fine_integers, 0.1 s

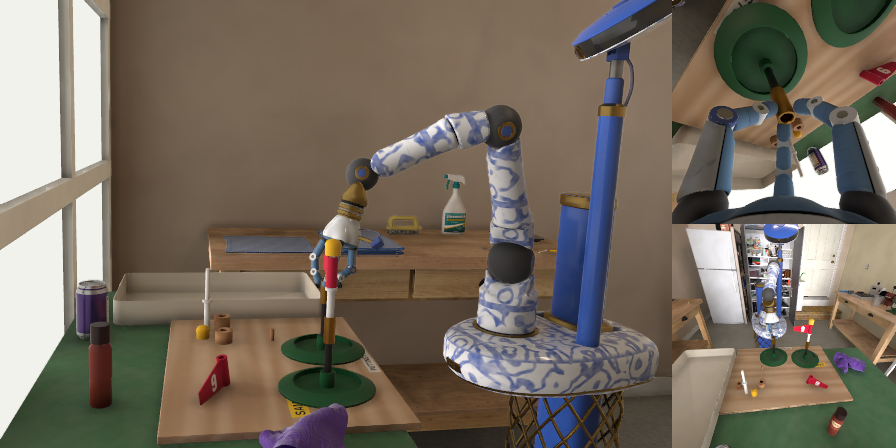R 522 -42 176, 31 4 -95, 94 13 31, 23, tips 0 -17 144, 18 11 146, -17 10 146. Base. Camera 1050 1288 521, -37 -92 -15, -93 37 4
52163,-4216,17560,19175,21884,3474,2269,0,-1713,14436,1796,1080,14582,-1747,960,14590,0,0,0

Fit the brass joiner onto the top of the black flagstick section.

52335,-4169,18481,20004,22850,1677,2537,0,-1959,14586,1792,1088,14577,-1799,1011,14643,-1,3,0
